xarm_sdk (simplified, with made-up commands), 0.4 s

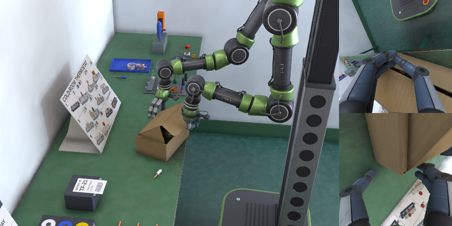R 581 26 854, 16 62 -77, 20 74 64, 85, tips 0 -52 146, 12 51 147, -12 51 146. L 384 143 919, -6 -50 -86, 31 81 -50, 0, tips 0 3 144, 12 -5 146, -12 -5 146. Base. Camera 170 1815 2068, 16 -82 -54, -98 -19 0
right.set_servo_cartesian([580.6, 25.8, 853.7, 139.9, 0.0, 165.2])
right.set_gripper_position(576)
right.move_thumb(0.0, -52.0, 145.6)
right.move_index(11.5, 50.6, 146.8)
right.move_middle(-11.5, 50.6, 146.4)
left.set_servo_cartesian([384.1, 142.9, 919.1, -150.0, 5.9, 162.8])
left.set_gripper_position(0)
left.move_thumb(0.0, 3.4, 144.2)
left.move_index(11.5, -4.8, 146.1)
left.move_middle(-11.5, -4.8, 145.9)
base.move(0.0, 0.0, 0.0)

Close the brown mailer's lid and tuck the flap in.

right.set_servo_cartesian([580.5, 25.9, 853.7, 139.9, 0.0, 165.2])
right.set_gripper_position(570)
right.move_thumb(0.0, -51.7, 145.6)
right.move_index(11.5, 50.6, 145.8)
right.move_middle(-11.5, 50.3, 146.4)
left.set_servo_cartesian([401.5, 137.2, 912.0, -149.9, 6.8, 163.3])
left.set_gripper_position(4)
left.move_thumb(0.0, 2.6, 144.1)
left.move_index(11.5, -3.1, 145.4)
left.move_middle(-11.5, -3.2, 145.3)
base.move(0.1, -0.1, 0.0)
